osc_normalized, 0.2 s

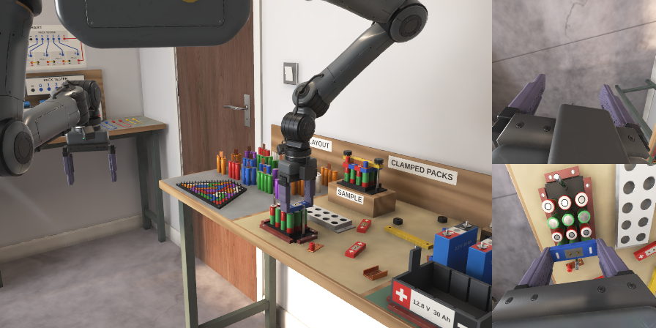R 200 -333 90, 0 0 -100, 40 -92 0, 72. L 261 187 184, 0 0 -100, 0 -100 0, 94. Base. Camera -907 2 523, 95 -17 -27, -18 -98 -2

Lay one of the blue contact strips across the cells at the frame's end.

[0.000, -0.008, -0.023, 0.000, 0.000, 0.000, -0.33, 0.000, 0.000, 0.000, 0.000, 0.000, 0.000, -1.00, 0.000, 0.000, 0.000]
